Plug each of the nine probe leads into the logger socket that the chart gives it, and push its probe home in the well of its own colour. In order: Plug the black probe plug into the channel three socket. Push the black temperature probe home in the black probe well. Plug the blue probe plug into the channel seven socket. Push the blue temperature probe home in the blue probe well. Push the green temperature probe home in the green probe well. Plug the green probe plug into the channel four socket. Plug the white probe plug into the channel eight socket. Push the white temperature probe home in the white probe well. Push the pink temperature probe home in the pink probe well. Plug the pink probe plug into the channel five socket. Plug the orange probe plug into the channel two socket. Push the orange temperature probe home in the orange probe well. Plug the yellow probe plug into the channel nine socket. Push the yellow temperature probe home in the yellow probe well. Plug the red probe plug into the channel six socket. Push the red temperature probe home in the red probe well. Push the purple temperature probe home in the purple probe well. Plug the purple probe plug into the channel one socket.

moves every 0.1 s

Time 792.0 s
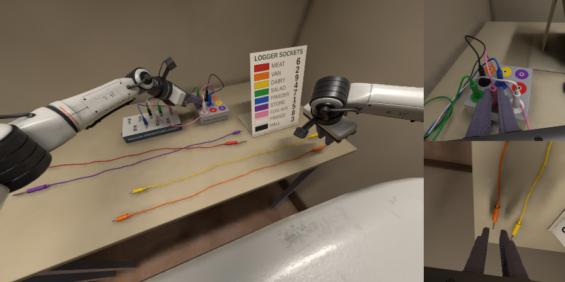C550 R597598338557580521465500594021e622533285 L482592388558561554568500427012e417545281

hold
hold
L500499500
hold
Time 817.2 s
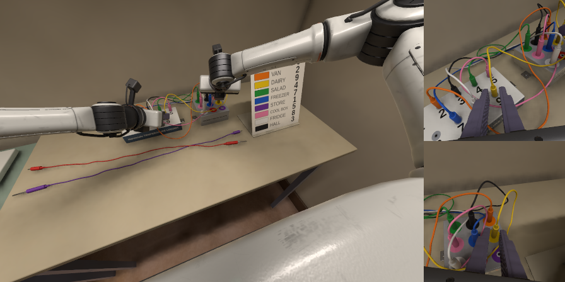C550 R501587390501572569600500498018e568515322 L447593366514562577598500483021e390522266

R484457480493491499500 L503451483495504501500e504446484
R480466478490488499500 L501456482491507502500e503452481
R477480475488486499500 L497467479488509503500e496471480
R475487473488485498500 L496472477487511504500e488492483
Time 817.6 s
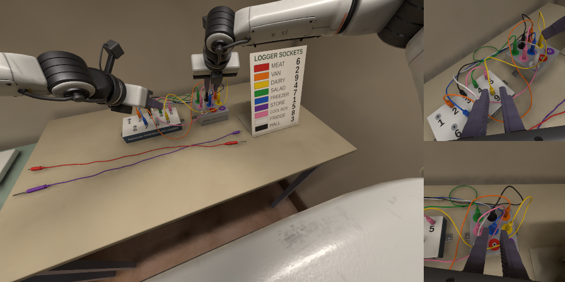C550 R492574380490582557599500517021e570507319 L446576358519572566596501472021e390504258

R474490466486481497500 L488480467483514506500e482506484
R474493456482477495500 L476490454478519509500e482508485
R480496450481475492500 L464497447476522512500
R487500449482475490500 L455500446476522514500
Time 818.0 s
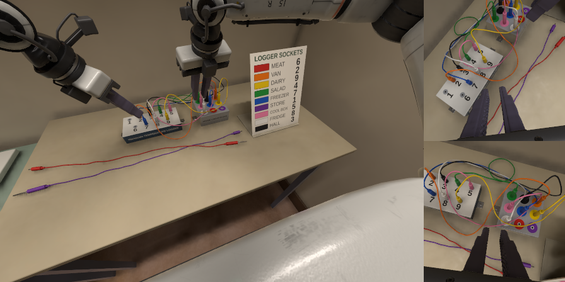C550 R483571361484594529587499549021e566505319 L435571338521591535584501446021e383505251

R497502451482475489500 L446501450477521515500
R505501454483474487500 L439501455479520516500
R514500460485474485500 L434501461482519518500
R520500465486475484500 L431502467484518519500e500495496
